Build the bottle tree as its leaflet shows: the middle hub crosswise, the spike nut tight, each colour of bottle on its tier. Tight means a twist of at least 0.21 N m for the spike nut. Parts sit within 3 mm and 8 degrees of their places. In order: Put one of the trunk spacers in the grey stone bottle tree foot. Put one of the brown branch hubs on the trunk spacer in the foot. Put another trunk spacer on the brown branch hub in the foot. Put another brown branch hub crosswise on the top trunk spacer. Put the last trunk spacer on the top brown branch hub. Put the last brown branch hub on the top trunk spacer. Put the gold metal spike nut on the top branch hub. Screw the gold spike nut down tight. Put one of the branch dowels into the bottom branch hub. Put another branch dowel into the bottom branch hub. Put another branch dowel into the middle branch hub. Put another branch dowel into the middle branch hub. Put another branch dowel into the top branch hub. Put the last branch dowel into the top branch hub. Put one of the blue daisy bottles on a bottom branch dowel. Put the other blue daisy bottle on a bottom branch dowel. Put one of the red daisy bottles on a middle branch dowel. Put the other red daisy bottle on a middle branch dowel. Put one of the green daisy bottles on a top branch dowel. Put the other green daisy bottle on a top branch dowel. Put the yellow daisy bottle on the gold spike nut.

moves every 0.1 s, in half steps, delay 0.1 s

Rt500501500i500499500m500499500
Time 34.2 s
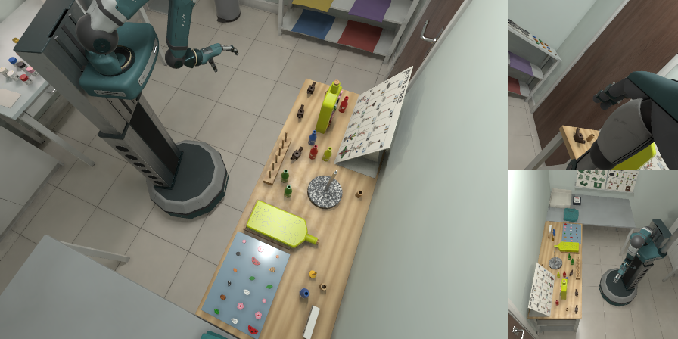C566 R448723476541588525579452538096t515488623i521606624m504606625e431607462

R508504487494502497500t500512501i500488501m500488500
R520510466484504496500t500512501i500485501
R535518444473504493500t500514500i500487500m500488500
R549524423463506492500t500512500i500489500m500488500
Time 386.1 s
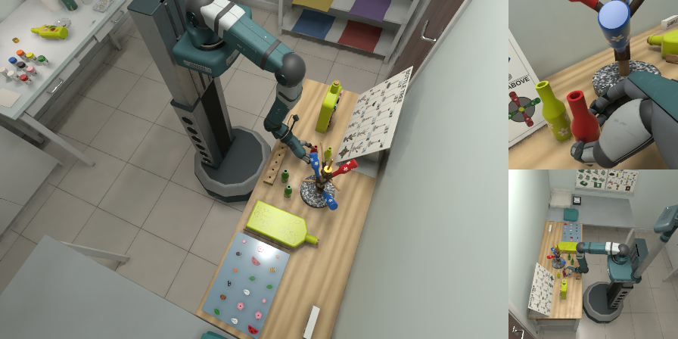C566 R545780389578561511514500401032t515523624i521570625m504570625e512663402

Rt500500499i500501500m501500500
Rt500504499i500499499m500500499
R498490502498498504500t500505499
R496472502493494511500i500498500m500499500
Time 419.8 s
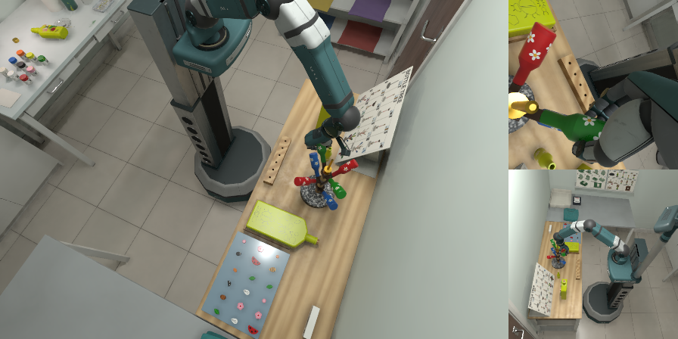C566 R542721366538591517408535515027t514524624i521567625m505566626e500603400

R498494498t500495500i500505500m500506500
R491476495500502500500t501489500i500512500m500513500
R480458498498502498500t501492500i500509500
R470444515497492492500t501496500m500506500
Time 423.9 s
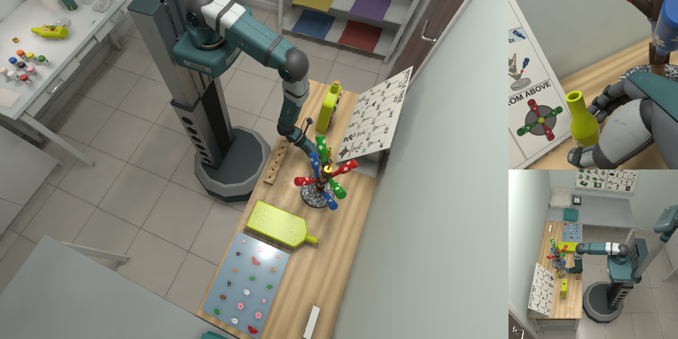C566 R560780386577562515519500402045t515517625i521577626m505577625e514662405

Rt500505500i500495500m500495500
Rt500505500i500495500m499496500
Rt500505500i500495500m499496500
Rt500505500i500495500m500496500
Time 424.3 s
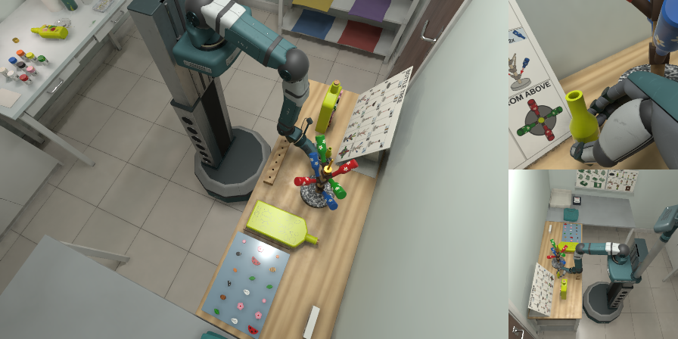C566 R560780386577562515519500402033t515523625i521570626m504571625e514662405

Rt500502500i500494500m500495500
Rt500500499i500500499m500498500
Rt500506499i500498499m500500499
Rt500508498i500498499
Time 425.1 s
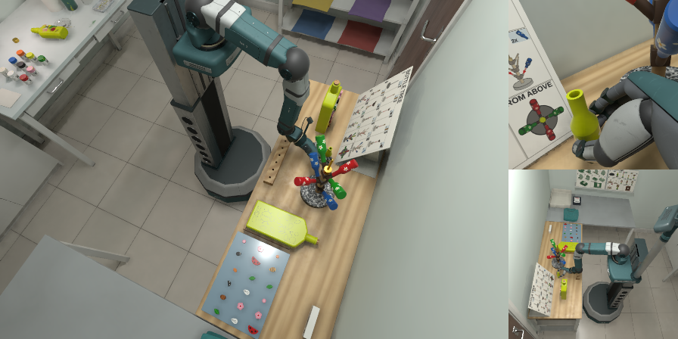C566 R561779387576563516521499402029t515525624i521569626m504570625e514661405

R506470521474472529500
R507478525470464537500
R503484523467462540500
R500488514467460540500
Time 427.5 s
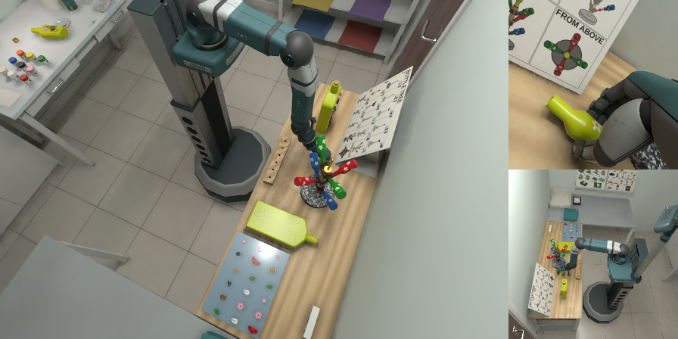C566 R554785384507599508575500434029t516525624i521568626m504569625e515646403

R496502498512524485500
R496502498512526483500
R494502499512526481500
R494502499512526481500
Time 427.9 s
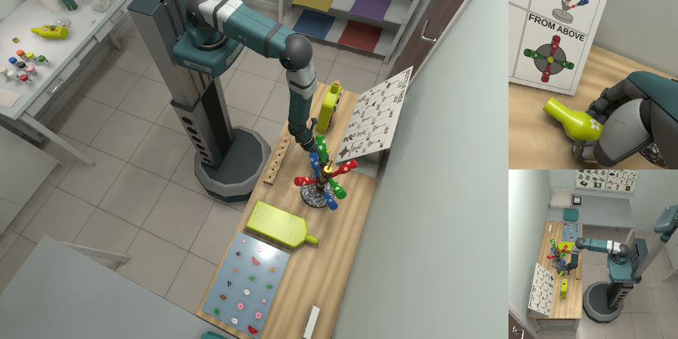C566 R554785384520597514562499421029t516525624i521568626m504569625e515647402

R494502497512526481500
R494502497512526479500
R494504499512526479500
R496504500513524477500
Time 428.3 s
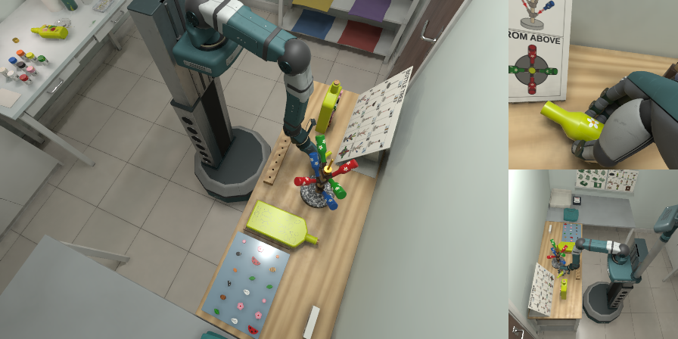C566 R553785384537591517545499411029t516525624i521568626m504569625e514650401

R496502500509522475500
R494502501509522473500
R494502501509522473500
R494504499507518475500
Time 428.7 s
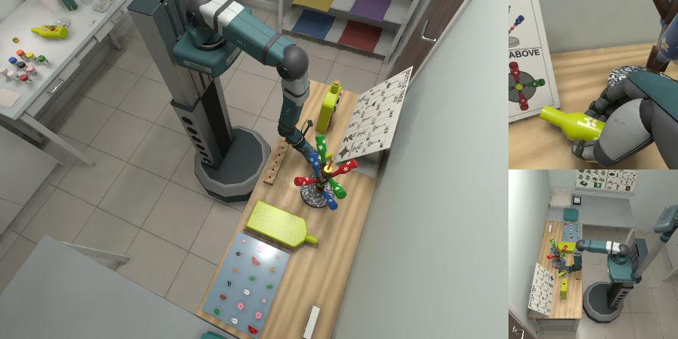C566 R553785384556581517529499404029t515525624i521568626m504569625e513656401

R496504500507514479500
R498502500506510485500
hold
hold
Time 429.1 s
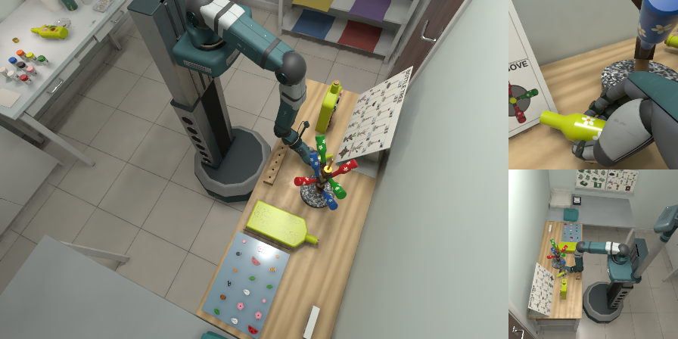C566 R553786383568572514520500402028t515525624i521568626m504568625e512662401

R500498500t502506499i499494498m500498499
R500494500t502510498i499492498m500497499
R500470502t502511498
R499444508498496502500
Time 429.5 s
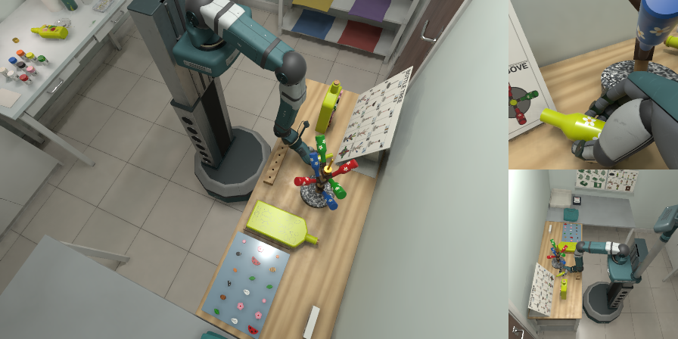C566 R552784384568572514520500402028t516525624i521568625m504567625e512661401

R498428536493486507500
R498420566488476513500
R497408576480466518500
R498396566469460521500
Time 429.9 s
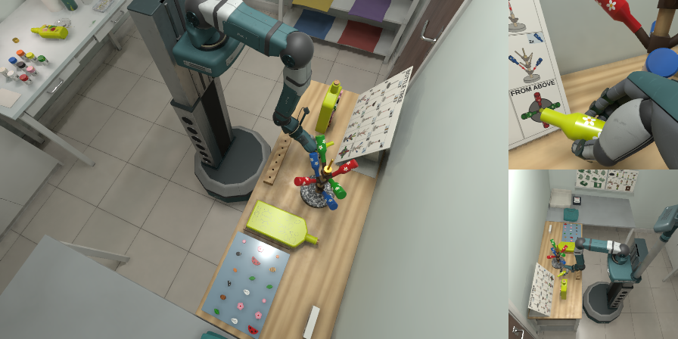C566 R551768393561578517533495406027t516526624i521568625m504567625e515646403

R500382538461458524500
R501374508455458525500
R504370486451462522500
R503372474451464522500
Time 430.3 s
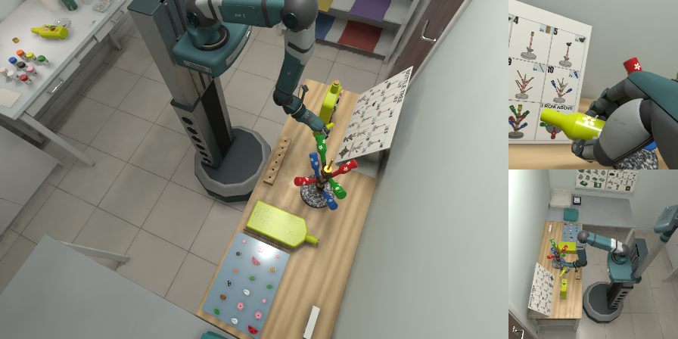C566 R550743397542591507561477424027t516526624i521568625m504567625e515619410

R504376468451466524500
R502378464451466524500
R500378462449468522500
R500378462449468522500
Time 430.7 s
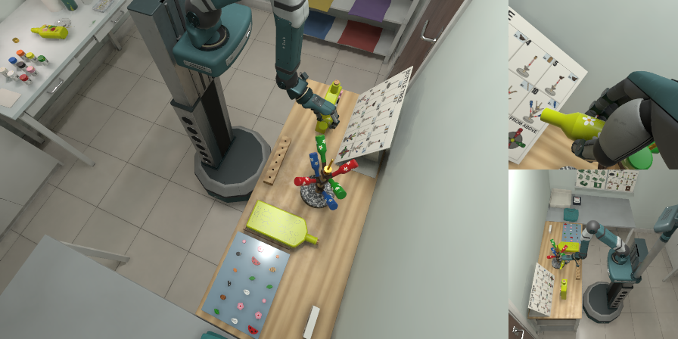C566 R550717389527594481582467453027t516526624i521568625m504567625e502592415

R501382458449468524500
R500388452447470526500
R497400439445472526500
R496418427443474526500
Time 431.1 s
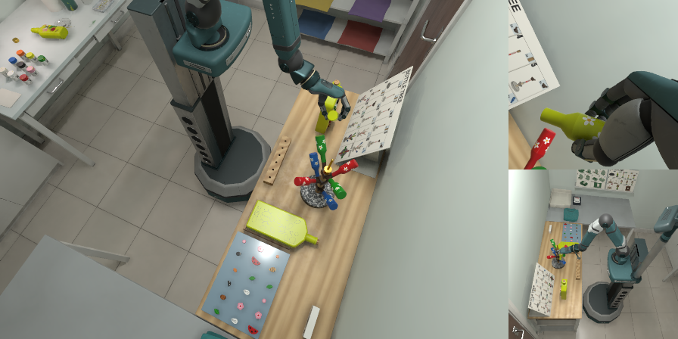C566 R549692378519585450595471486027t516526624i521568625m504567625e485574423

R497452409441480525500
R496486395441486523500
R494514393447492520500t500510498i500491498
R493528405456496515500
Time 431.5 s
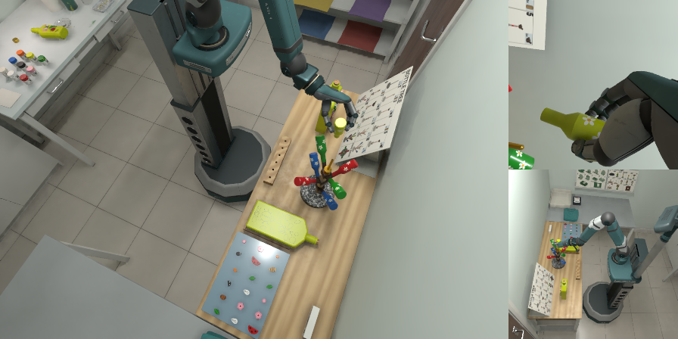C566 R549682358514560421599488509027t516526624i521568625m504567625e480572422

R493534437471498509500
R496534467483500504500
R497522488
hold
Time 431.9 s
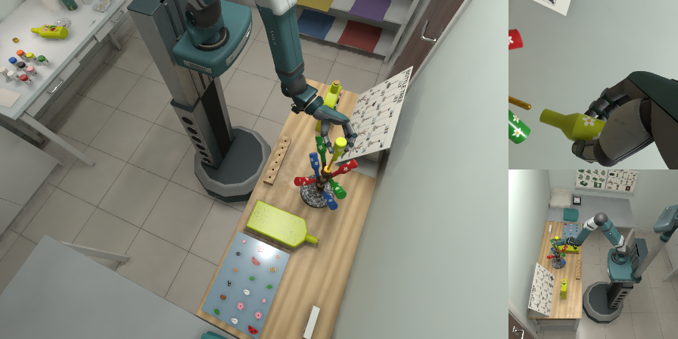C566 R548689346512545411599496512027t515525624i521568625m504567625e486581411

R498502500500500500500
hold
hold
R500502500506502501500
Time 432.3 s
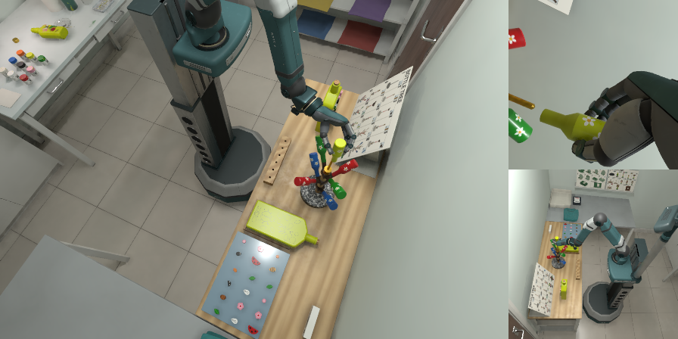C566 R548689345512544411599496512027t515525624i521568625m504567625e487582410

R500504502510502501500
R498504502512504501500
R498506502512504499500
R500512500510504499500
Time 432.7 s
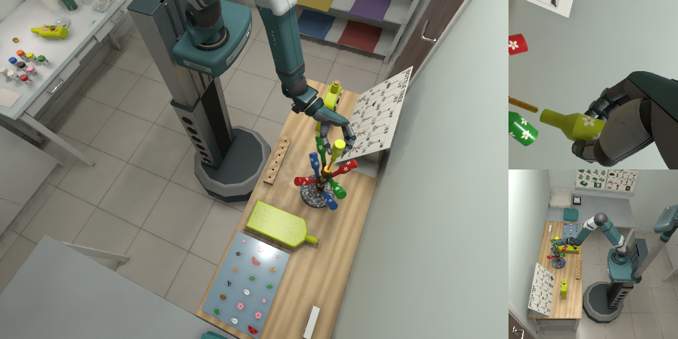C566 R547690346510551414599496509027t515525624i521568625m504567625e486581411

R500518500
R500526500
R500534500
R500546500
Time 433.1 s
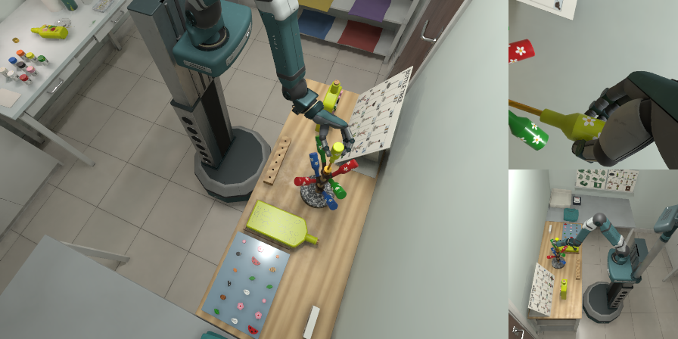C566 R547695346509553416600495508027t515525624i521568625m504567625e488583410

R500558500
R500560500
R500552502
R500540502
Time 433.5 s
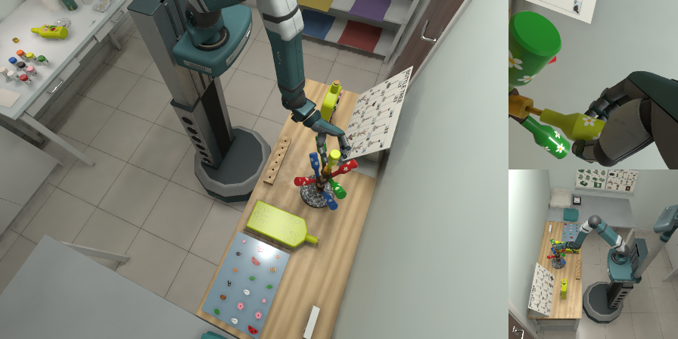C566 R547707346509553416600495508027t515525624i521568625m504567625e493591404

R500528502
R500514500
R500506500
hold
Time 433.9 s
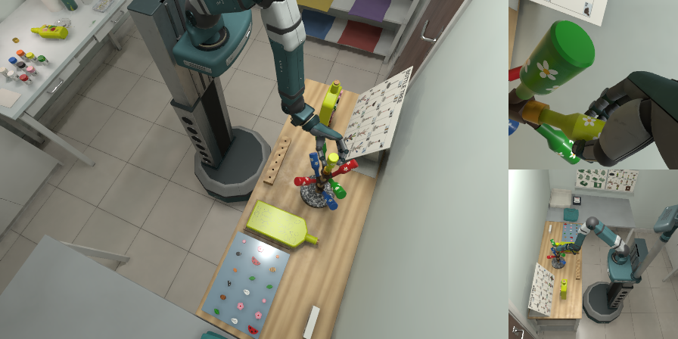C566 R547712346509553416600495508027t515525624i521568625m504567625e496597402

hold
R500500502t501505499i500496499m500499500
Rt501500500i501500500m500499500
R500498502t500498500i500502500m500502500
R499496506t500496500i500504500m500504500
R497486522500496500500t500490500i499511500m500511500
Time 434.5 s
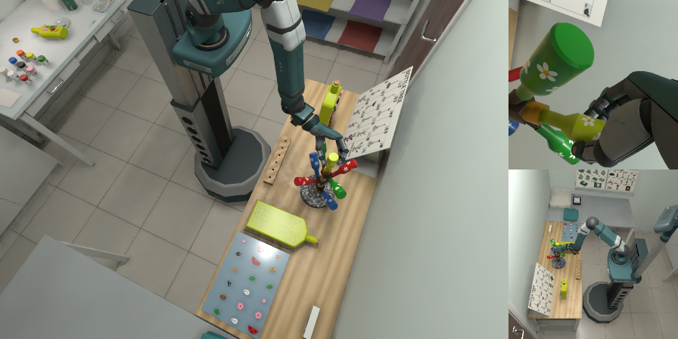C566 R547712346509553416600495508031t515523624i522570626m504569625e496597402

R495472542500494500500t500488500i500513500m500513500
R487454561500492500500i500509500
R482442568500492500500
R478438570500492500500
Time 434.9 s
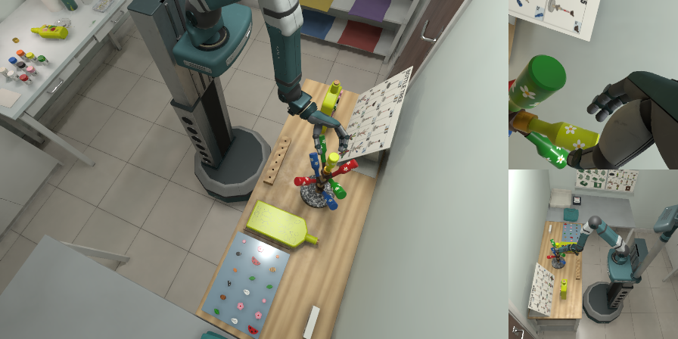C566 R546704356513553416599495513055t515512624i521582626m504582625e494590407

R478440564500492500500
R484454548500494500500
R488470531500496502500
R494484515
